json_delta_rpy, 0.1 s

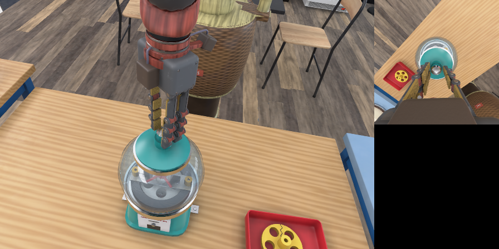R 715 35 1035, 0 0 -100, -55 -83 0, 38. Base. Camera 1051 134 1422, -68 -11 -73, -26 96 9

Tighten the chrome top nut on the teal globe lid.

{"arm": {"rotation": {"roll": 0.0, "pitch": 0.0, "yaw": 12.3}}}
